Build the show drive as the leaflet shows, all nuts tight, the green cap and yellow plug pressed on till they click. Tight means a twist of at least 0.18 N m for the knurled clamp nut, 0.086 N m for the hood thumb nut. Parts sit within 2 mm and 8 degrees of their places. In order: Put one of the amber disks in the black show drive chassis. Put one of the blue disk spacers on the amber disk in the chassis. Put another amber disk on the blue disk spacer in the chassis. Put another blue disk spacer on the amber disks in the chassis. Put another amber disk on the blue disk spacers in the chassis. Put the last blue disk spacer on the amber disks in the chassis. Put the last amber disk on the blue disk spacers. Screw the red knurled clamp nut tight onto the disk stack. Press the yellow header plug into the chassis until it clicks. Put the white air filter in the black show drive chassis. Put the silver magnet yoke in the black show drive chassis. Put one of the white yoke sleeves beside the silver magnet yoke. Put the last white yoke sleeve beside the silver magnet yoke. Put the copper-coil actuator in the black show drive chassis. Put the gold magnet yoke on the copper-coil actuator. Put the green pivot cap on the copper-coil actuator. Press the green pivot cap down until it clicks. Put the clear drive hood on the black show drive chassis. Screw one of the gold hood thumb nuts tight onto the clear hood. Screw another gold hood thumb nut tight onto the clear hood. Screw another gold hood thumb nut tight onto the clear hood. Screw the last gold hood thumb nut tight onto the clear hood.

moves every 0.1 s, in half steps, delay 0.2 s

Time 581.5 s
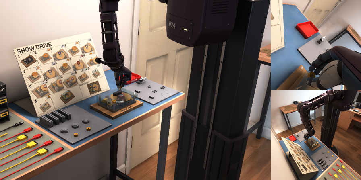C525 R490674632500600500553500585012t512526605i520550606m506551605r491534555l482533550e477565623

R500500496500504500500t501512497i499496498m500498498r500500499l500500498
R500498496500518500500t501513497r500500497l501500498
R502498498500538500500t501511497i498495498
R504498500502574500500m499496498l501500498
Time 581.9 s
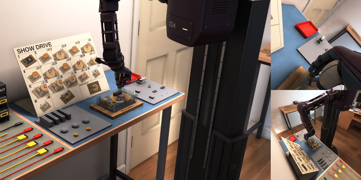C525 R490674632500600500554500584010t513526605i521548606m506549605r491534555l482533550e477565623

R504498500502604500500r500500498
R504498498500622500500
R504498496500626500500m500497499r500500498l500500498
R504498496500628500500
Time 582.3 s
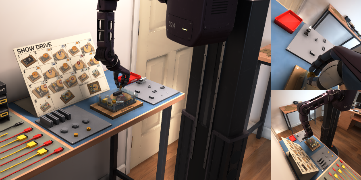C525 R490674632500600500586499551009t512527605i520548606m505549605r491534552l483533547e477564624

R504498496500628502500
R502498496500628502500r500501498l500501499
R502498496500628502500
R500498494498628502500
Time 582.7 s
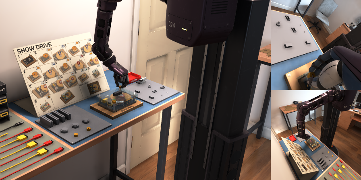C525 R491674632500600500594500465009t512526605i520547605m505549605r492534550l482533545e479566625

R500498494498628502500
R500498496498628500500t503510497r500501499l500501499
R498498496500630500500e518512508
R498498496500628500500
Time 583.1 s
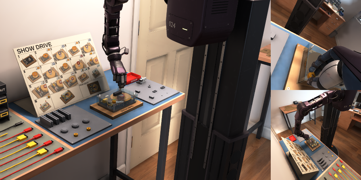C525 R491674632500600500522500402009t512527605i520548606m505549605r492535549l482534545e485569628

R498498496500626502500
R498498496500628502500
R498498498500628502500
R498498498500628500500
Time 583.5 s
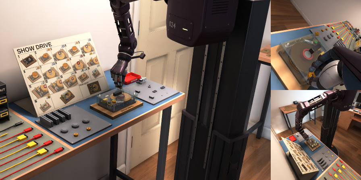C525 R491674632500600500438500422009t512527605i520548606m505549605r492535548l482535544e488570630

R498498498500630500500
R498498498502628500500
R500500500502618500500
R500498500502578500500
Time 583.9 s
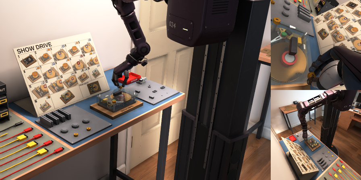C525 R490674632500600499401500489009t512527605i520548606m505550605r492535548l482535544e488569630

hold
R500500500500506500500
R500500500500500500500
hold
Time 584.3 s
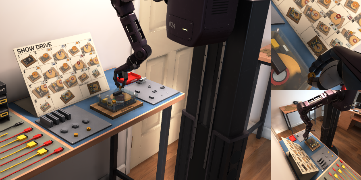C525 R490674632500600500410500544009t511527604i520547606m505551606r492535548l482535544e488569630

R500498500t502505499i500498499m500497499
Rt499500500i499500500m500499500
Rt500498500i500502500m500502500
Rt500496500i500504500m500505500
Rt501494500i500509500m500507500r500500502l500500501
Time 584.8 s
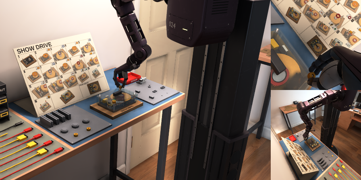C525 R490674632500600500410500544011t510526605i520548606m505551606r492535548l482535544e488569630

Rt502495500i500510500m500505500l501498502
Rt502498500i500505500r500499505l501498503
Rt501501500l500499502
R500496498r500500503l500500502
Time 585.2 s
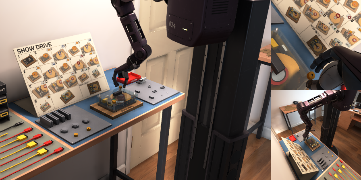C525 R490674632500600500410500544025t512520605i520558606m505557606r492535551l482533546e488569630

R500492498r500500502
R500486498500496500500l500500501
R500484496500488500500r500500501l500500501
R502486496500464500500r500500501l500500501
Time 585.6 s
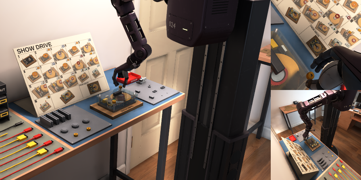C525 R490673632500600500410500544023t512522605i520557606m505557606r492534554l482533548e487569630

R506494496500428500500m500499500l500500501
R510500500500402500500r500499501l500500501
R514500504500390500500l501500501
R512500508500388500500l501500501
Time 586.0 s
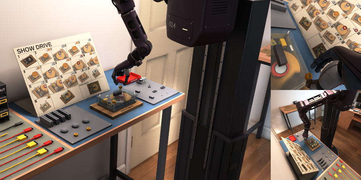C525 R491671632500600500401500510023t512522605i520557606m505557606r492534555l482533549e488567630

R508498510500388500500
R502498512500390500500
R498498514500390498500
R492500512500390498500e488512490
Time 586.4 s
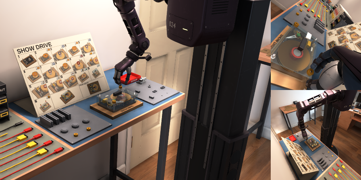C525 R493671634499600500422500438022t512522605i520557606m505557606r492534556l482533550e489568631

R488498506500390498500e480510486
R486500502500412500500e484508488
R494504500500454500500
R500510496
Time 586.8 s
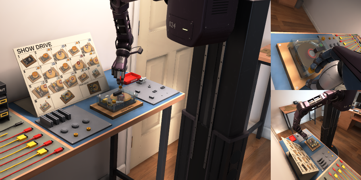C525 R491671637500600500487500401022t512522605i520557606m505557606r492534556l482533550e487569629

R502512496
R502512496500504500500
R502516496502508500500m500501500
R504518498502522498500
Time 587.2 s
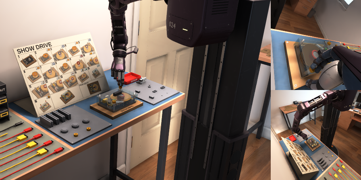C525 R491672637500600499499499400022t512522605i520557605m505556605r492534556l482533550e486571628

R508518498502546498500
R512518498502564500500m500503501
R514518496502570500500m500503501
R514518494502572498500i500505502
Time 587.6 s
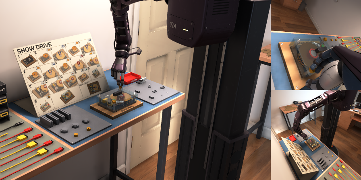C525 R491672637500600499478499402020t512522605i520554604m505555604r492534556l482533550e487572629

R514516492502574498500
R514516490502574498500i501507503m501502502
R514516490502574498500i501509503
R512516488502572496500i501511503
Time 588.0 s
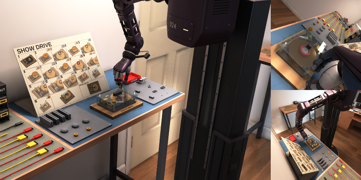C525 R493673636498600499430498429020t512522605i519551604m505558604r492534556l482533550e490571630

R512518486502572496500i502512503m500500502
R510518484500572496500i502513503
R508518482500572496500i502514503m500498503
R506518482500572496500i503515503
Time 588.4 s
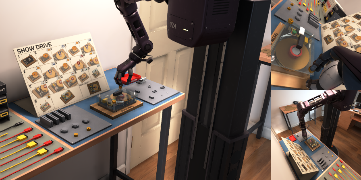C525 R495672634498600500407498464021t512522605i519551604m506559605r492534556l482533550e491570631

R504518480498574494500i503516502
R502518482498572494500i503516502m499497502
R502520482498572494500i502515501m499496501
R504520484498558494500m499495501
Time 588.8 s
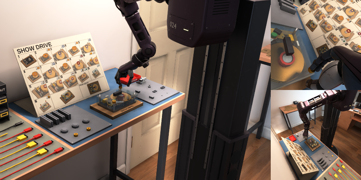C525 R495672632498600501401498513024t512522605i520556605m506560606r492534556l482533550e490570631

hold
R506518492496510494500i500502500m500494501
Ri499491500
Ri498489499
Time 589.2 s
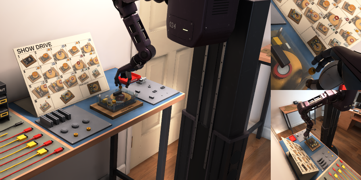C525 R494672631498600502410497543029t512522605i522569606m505558605r492534556l482533550e490570630

Ri499492499
R512510492m500495502
R512502492
R510494492496494496500i500498500
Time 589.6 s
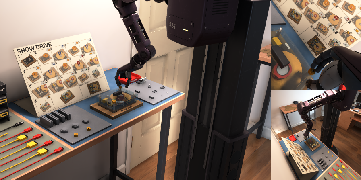C525 R494672631498600502410497543024t512522605i520558606m505558605r492534556l482533550e489570630

R510490494498480496500m501494500
R508492504500444498500
R504496514500408498500m500502499
R502500520500386498500m500503499
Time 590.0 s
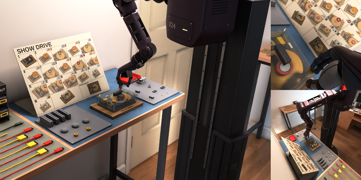C525 R495671630499600500406499534020t512522605i520557606m505553607r492534556l482533550e489569631

R498500518500382498500m500503499
R494498516500380498500e494504496
R492498512500390498500m500501500
R492502506498428500500
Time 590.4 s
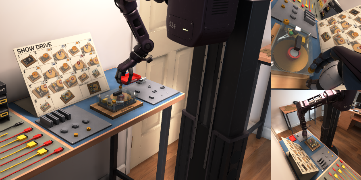C525 R495671634500600500409500458021t512522605i520557606m506556605r492534556l482533550e490568631

R498508500
R502512494500496500500
R502514494
R500514496500504500500
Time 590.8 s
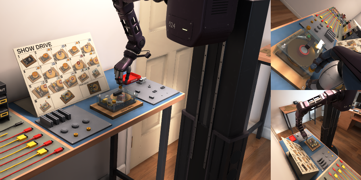C525 R494672636500600500435500424022t512522605i520556605m506556605r492534556l482533550e490570631

R502518496500512498500i500501500
R504518494500530498500m500502500
R508518492502550498500i500503501
R508516492502560498500
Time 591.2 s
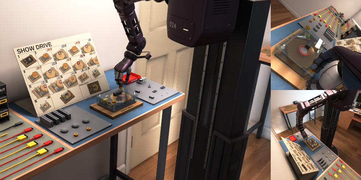C525 R494672635499600499431499428020t512522605i520554604m505555604r492534556l482533550e490571630

R508516490502562496500i500505502m500503502
R508516488500562496500i500506502m500503502
R506516486500562496500i500508503
R506516486500564496500i501509503
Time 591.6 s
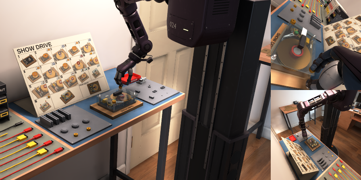C525 R495673634499600500406499465020t512522605i519552604m505557604r492534556l482533550e491570631

R504516484500564496500i502511503m500501503
R504516484500564496500i502513503
R502516484498562496500i502514503
R500518484498562496500i503515503m500499503
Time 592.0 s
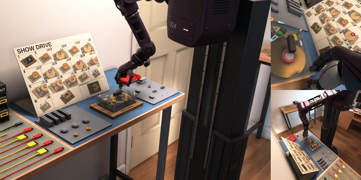C525 R495672633498600500400498501020t512522605i519551604m505559604r492534556l482533550e491570631

R500518484498560496500i503515503
R502518486498540496500m500498503
Ri503515502m500497502
Ri502515501m499495501
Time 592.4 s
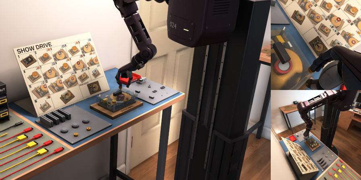C525 R495672631498600501409498542023t512522605i520555606m506561606r492534556l482533550e490570631

hold
Rm500494501
R504510494m500494501
R504496492i501508501m500494501
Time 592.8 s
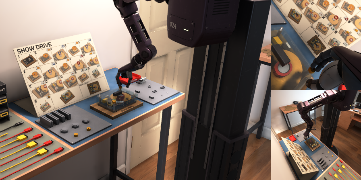C525 R494672631498600502410497543025t512522605i520560606m505560606r492534556l482533550e490570630

R504478492i500496500
R504460494i499490499m500495499
R504458494i498490499m500500499
R502478494i499494499m500503499
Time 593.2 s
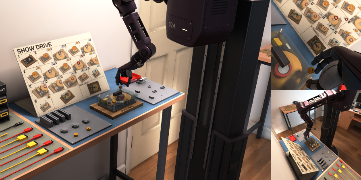C525 R495668630500600500410500543024t512522605i521563606m505554607r492534556l482533550e488566631

hold
hold
hold
hold
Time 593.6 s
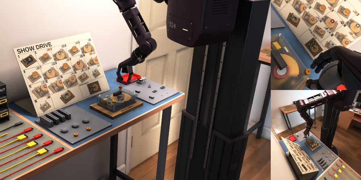C525 R495665630500600500410500543022t512522605i520557606m505556606r492534556l482533550e487564631

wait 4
B502501496
R502500496 B507504485
B516508469
R500500494 B525512453
